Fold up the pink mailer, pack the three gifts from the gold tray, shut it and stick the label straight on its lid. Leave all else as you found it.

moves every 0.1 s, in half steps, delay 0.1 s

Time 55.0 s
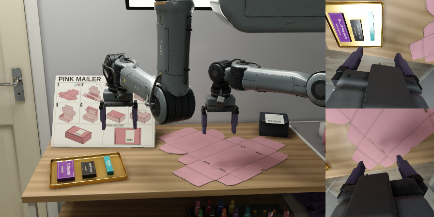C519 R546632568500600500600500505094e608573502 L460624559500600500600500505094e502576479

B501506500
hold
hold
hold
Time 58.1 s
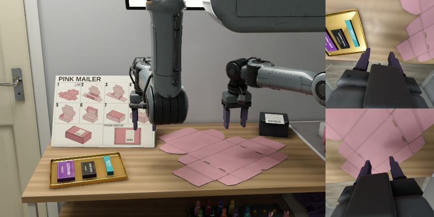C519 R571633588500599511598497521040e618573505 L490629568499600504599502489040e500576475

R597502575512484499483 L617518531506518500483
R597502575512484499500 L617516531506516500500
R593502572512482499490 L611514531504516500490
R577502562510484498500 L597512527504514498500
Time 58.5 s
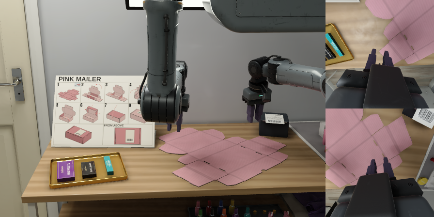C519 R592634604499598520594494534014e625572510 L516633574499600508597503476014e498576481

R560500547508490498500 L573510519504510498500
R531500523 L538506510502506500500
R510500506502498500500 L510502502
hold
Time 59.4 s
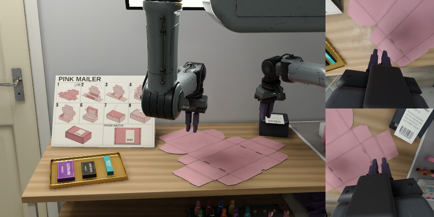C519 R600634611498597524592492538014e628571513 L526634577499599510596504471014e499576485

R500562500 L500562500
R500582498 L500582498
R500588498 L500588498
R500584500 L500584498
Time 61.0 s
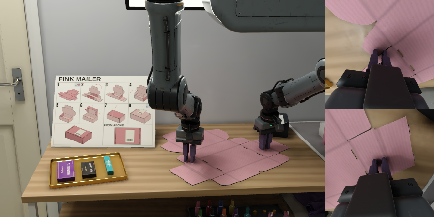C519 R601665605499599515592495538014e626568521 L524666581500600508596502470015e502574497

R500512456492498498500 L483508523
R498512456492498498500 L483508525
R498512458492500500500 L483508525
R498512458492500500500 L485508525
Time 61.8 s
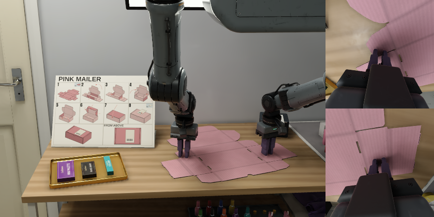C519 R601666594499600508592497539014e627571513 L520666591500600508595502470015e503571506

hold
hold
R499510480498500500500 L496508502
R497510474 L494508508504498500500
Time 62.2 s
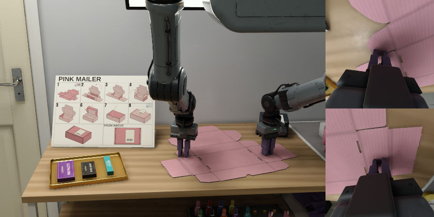C519 R601666594499600508592497539014e627571512 L519666591500600508595503470015e503571507

R494512468 L489506512
R490512461500500500500 L487506515504498502500
R488512457 L487508517506500502500
R486512457500498498500 L489508516
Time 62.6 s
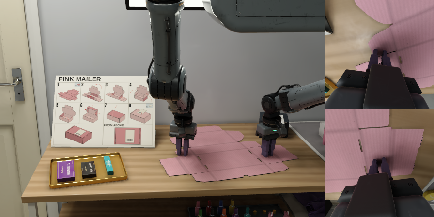C519 R599666589499600509592497538014e628573507 L518666595500599510596503471015e502570509

R486512459502498498500 L489508516504498502500
R484512459 L489508518506498502500
R484512459 L489508516
R484512459500500500500 L489508516504500500500
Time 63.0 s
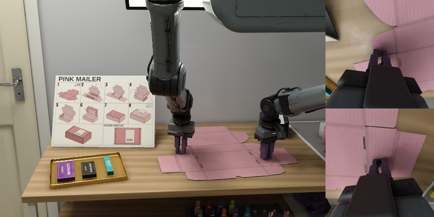C519 R596666583500599511592496539014e630574501 L517666599500599513596504471015e502569513

R486510465 L491508512504500500500
R489510471 L494508508
hold
R497510486
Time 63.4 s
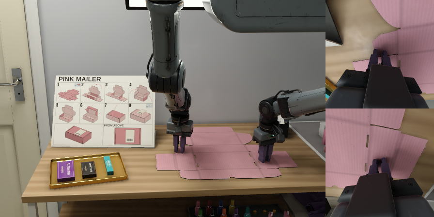C519 R594666579499599512592496538014e630575498 L516665602500599514596504471015e502568515

L496508498502498502500
R499510488
hold
R499508488498498500503 L496504496
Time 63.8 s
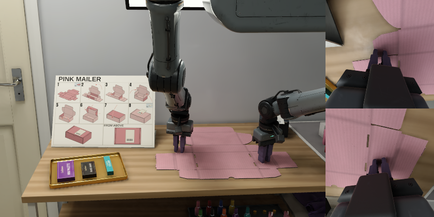C519 R594666579499599512592496538014e630575498 L516666602500599514596504471015e502568515

R499492486498500498503 L498488494502502500500
R501476484498502496513 L502470492500508500512
R499464484500506496500 L515466487498522498500
R501464482504512494516 L527476483498538496525
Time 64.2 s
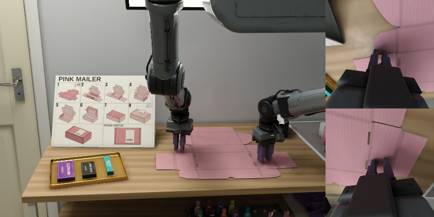C519 R594662577501599512593494537027e632575495 L516661600501599514594504466014e501570511

R499476470504516494500 L533492474498546496500
R498484464506518496518 L535502470496550496538
R498486464508518498500 L537502474496552498500
R498488464508518500519 L537502474498552500528
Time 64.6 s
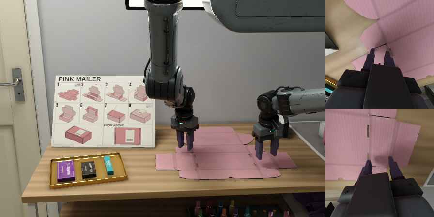C519 R593656569506598516597490524059e637575488 L525660594509599510573500432051e500571508

R498490462508518504500 L537504472498552504500
R496490462510518508516 L537504470498552506513
R498492466510518510500e526494463 L537502472498552508500
R499498472507516512505e518494463 L537502472498552510512
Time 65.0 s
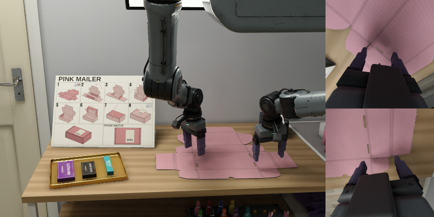C519 R593654562504598521599493511089e643574480 L532660588508600505545501411078e499571509

R501510480505512512500 L535506476496550510500
R499520486505508512500 L533510476496544510504
R498524494504502508500 L525518481496534506500
R500522498502500506500 L517526487498522504500
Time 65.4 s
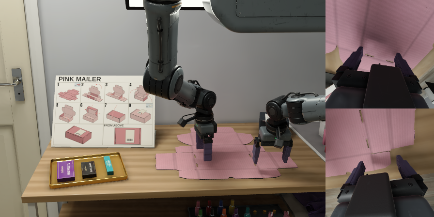C519 R593657558497597526600502503094e643573474 L540663582501600500507500400094e500569513

R498512500 L506524496
L502518498500502500500
L500516496
L500516494
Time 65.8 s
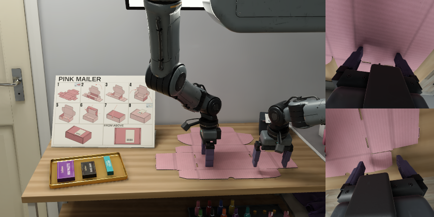C519 R592659558496596526600504503094e642573473 L541666582500600500503500400094e502568515

hold
R502500500
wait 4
R504500498
hold
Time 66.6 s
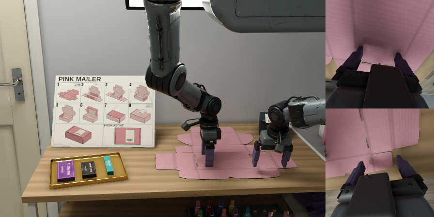C519 R592659558496596526600504503094e642573473 L541666582500600500503500400094e502568515

hold
hold
R502514496
R500528494
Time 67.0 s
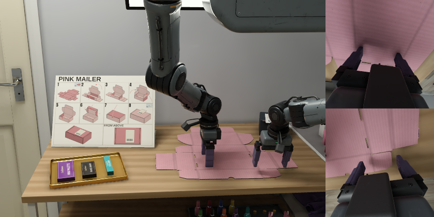C519 R593660558496596526600504503094e642573473 L541666582500600500503500400094e502568515

R498528494
R498522496
R496516498
R492508500500502500500
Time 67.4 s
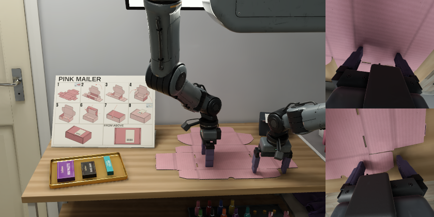C519 R592665557496596526600504503094e640574475 L541666582500600500503500400094e502568515

R490502500
R486502497
R488500497
R492498498
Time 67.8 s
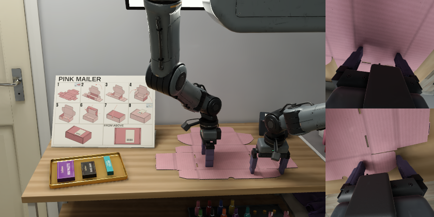C519 R590665557497596526600503502094e640574476 L541666582500600500503500400094e502568515

R492488498
R490480498
R488474497
R484472497
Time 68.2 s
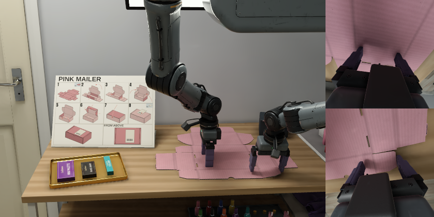C519 R590662557497597526600503502094e640574475 L541666582500600500503500400094e502568515

R480472497
R478474497
R476476499
R478480499
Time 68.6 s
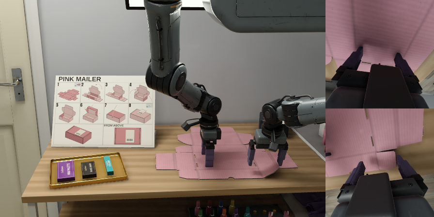C519 R587656557498597526600502502094e641574475 L541666582500600500503500400094e502568515

R498488500499498512500
R522496501499498520500
R538506500501500524500
R540518498501500526500
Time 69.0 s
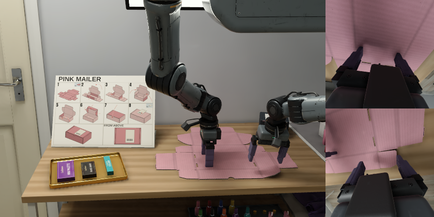C519 R590655558486596526599514502094e637573467 L541666582500600500503500400094e502568515

R526532497499500522500
R510536498499500516500
R490526500500500508500
R478508497
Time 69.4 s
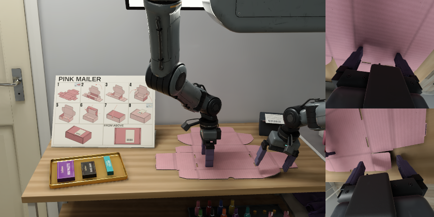C519 R593661557474593525597526502094e633573466 L541666582500600500503500400094e502568515

R476488499
R482472499
R478462499
R468456499
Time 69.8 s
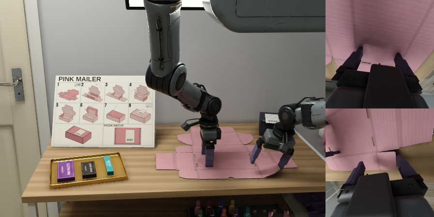C519 R588656557475593525597525502094e632573464 L541666582500600500503500400094e502568515

R458460496
R450470496
R438486497
R432502497
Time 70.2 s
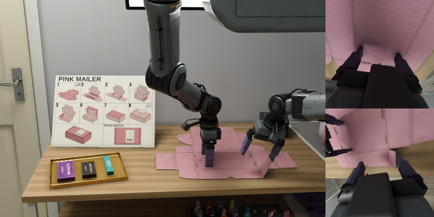C519 R577650557475593525597526502094e629574465 L541666582500600500503500400094e502568515

R434524497
R440542497
R456544498
R474540497
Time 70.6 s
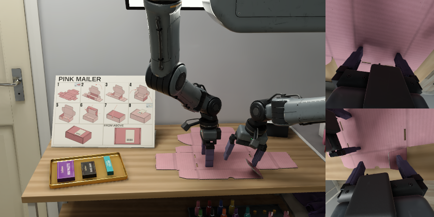C519 R563658557475593525597525502094e625575472 L541666582500600500503500400094e502568515

R488526497
R498508498
R510470498
R520436499
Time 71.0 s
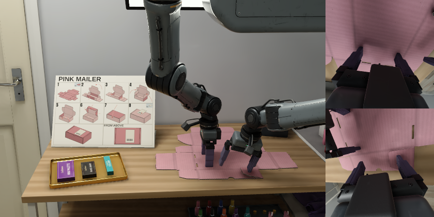C519 R563657556475593525597526502094e625575472 L541666582500600500503500400094e502568515

R532424507500500494500
R541430522501500486500
R548454548501500486500
R549480572501500488500
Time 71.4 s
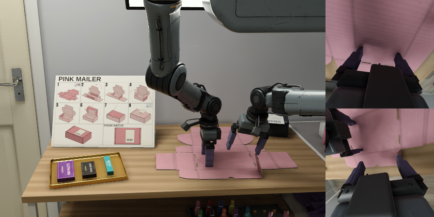C519 R571643562482595526598518502094e629575473 L541666582500600500503500400094e502568515

R550498586498500490500
R552506593498500490500
R548512594500500492500
R544518594500500492500
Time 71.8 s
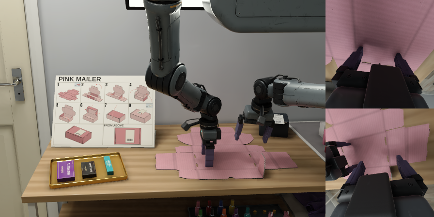C519 R583645585489596525599511502094e626576487 L541666582500600500503500400094e502568515

R540524594500500492500
R536530592500500490500
R532538578500500492500
R525544559500500494500
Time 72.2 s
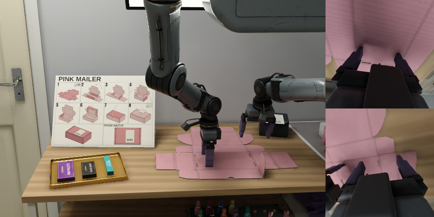C519 R589651602494597525600505503094e623573507 L541666582500600500503500400094e502568515

R516546533
R507540512
R504524500
R502508498
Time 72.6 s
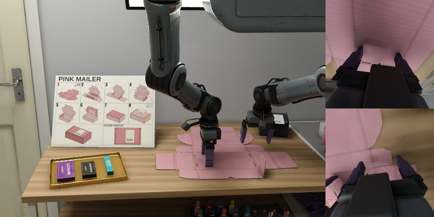C519 R592659607496597525600504502094e622571514 L541666582500600500503500400094e502568515

hold
R502500498
R502502498
R500514498
R498526500
R498528500
